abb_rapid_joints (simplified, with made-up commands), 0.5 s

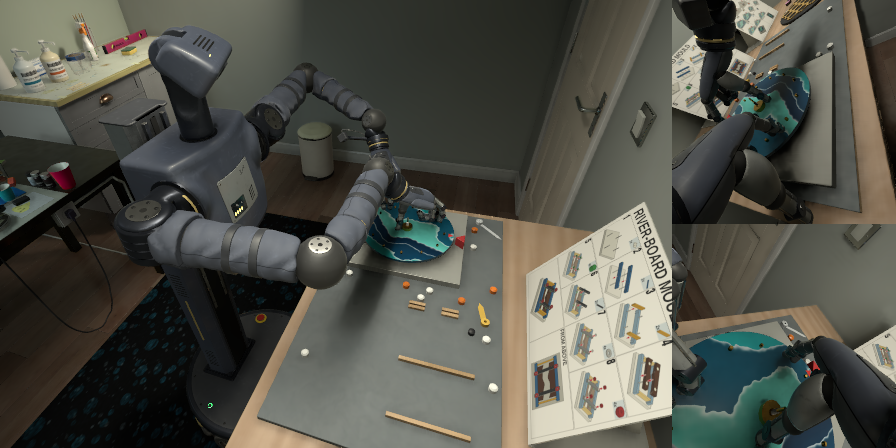R joints 86 -3 -90 86 48 -69 64, 531 195 75, 8 4 -100, 85 52 9, 96, tips 16 -10 124, 24 103 125, 7 104 125, -10 40 66, -22 40 59. L joints 37 96 -47 125 115 -42 -41, 401 300 62, 6 -8 -99, -52 85 -10, 96, tips 15 12 123, 23 -105 125, 6 -109 124, -10 -40 66, -21 -39 60. Torso joints 643. Base. Camera 609 -623 742, -28 72 -64, 95 32 -5
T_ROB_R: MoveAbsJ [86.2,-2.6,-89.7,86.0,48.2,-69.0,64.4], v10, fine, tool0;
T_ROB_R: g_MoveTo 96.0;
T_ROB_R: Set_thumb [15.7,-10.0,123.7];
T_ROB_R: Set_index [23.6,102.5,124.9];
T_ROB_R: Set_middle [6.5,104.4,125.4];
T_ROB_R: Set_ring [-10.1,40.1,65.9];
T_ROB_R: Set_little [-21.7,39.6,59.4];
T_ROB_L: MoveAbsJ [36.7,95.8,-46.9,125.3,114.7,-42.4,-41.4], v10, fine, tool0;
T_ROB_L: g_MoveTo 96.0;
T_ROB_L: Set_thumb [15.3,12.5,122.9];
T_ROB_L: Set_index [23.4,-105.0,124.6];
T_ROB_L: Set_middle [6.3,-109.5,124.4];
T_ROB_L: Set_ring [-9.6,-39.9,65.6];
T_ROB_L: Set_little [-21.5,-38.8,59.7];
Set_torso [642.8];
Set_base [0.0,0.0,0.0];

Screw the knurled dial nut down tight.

T_ROB_R: MoveAbsJ [86.8,1.4,-89.2,86.7,58.8,-57.9,43.7], v40, fine, tool0;
T_ROB_R: g_MoveTo 67.2;
T_ROB_R: Set_thumb [14.8,-3.2,124.3];
T_ROB_R: Set_index [23.5,76.9,125.7];
T_ROB_R: Set_middle [6.5,79.9,125.1];
T_ROB_R: Set_ring [-10.1,40.1,65.7];
T_ROB_R: Set_little [-21.1,39.7,58.6];
T_ROB_L: MoveAbsJ [36.6,95.3,-46.5,125.1,113.6,-43.6,-40.3], v10, fine, tool0;
T_ROB_L: Set_thumb [15.2,11.7,123.5];
T_ROB_L: Set_index [23.6,-105.7,124.7];
T_ROB_L: Set_middle [5.4,-101.3,126.6];
T_ROB_L: Set_ring [-9.7,-39.9,65.5];
T_ROB_L: Set_little [-21.3,-38.7,59.7];
Set_torso [640.6];
